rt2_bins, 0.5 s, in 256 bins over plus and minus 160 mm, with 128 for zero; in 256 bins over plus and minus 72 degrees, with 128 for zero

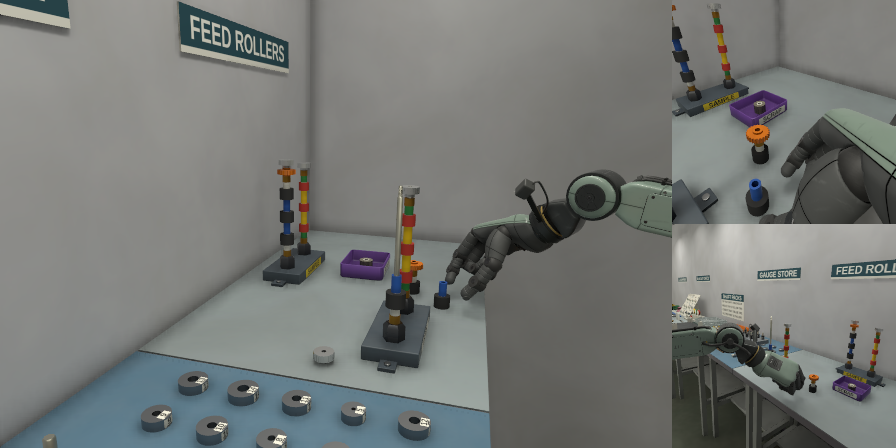R 426 -318 43, 57 5 -82, 8 -100 0, 30, tips 20 22 149, 20 91 150, 8 52 89, -13 48 79. Base. Camera 724 454 338, -9 -97 -23, -100 9 2

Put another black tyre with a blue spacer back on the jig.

0 149 130 112 128 128 128 218 128 133 128 128 122 128 128 128 128 128 128 128 128 128 128
